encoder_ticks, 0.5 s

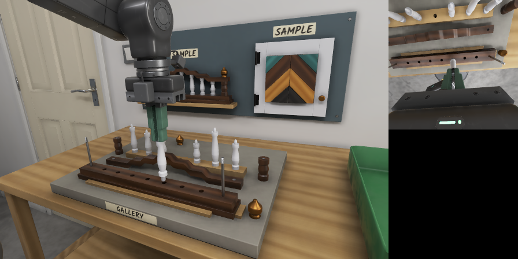R joints 28 9 99 0 72 -5, 333 -222 174, 0 0 -100, -40 -92 0, 6. Torso joints 384. Camera -130 -328 327, 95 7 -30, 5 -100 -5
2372,2152,3174,2049,2867,1991,6,384

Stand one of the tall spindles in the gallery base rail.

2371,2155,3172,2049,2866,1992,0,384
